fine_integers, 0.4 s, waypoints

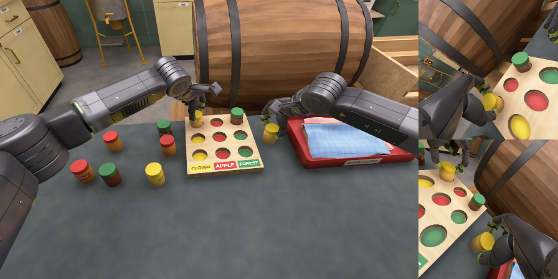R 580 -233 57, 0 0 -100, 96 27 0, 56, tips 15 12 124, 24 82 125, 6 82 125, -10 40 66, -21 39 60. L 647 9 68, 0 0 -100, -94 34 0, 37, tips 16 -21 124, 24 -72 125, 6 -74 125, -10 -43 56, -22 -42 51. Base. Head -3 42. Camera 119 -6 512, 68 -4 -73, -5 -100 0
58050,-23254,5741,19016,24987,1,5575,1478,1157,12435,2416,8226,12534,636,8238,12537,-969,4042,6608,-2141,3873,5956,64667,863,6757,-18089,25662,-2,3688,1573,-2141,12407,2385,-7249,12493,615,-7408,12493,-989,-4323,5556,-2212,-4222,5056,0,0,0,-522,7340

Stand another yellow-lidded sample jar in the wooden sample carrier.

58060,-23242,5758,19150,24932,-60,2422,1551,2569,12350,2370,7115,12539,636,7161,12540,-971,4044,6560,-2121,3865,5953,64670,884,6652,-18132,25664,-38,4205,1581,-1838,12412,2407,-7588,12480,616,-7741,12490,-1008,-4262,5617,-2179,-4228,5071,8,28,1,-515,7340
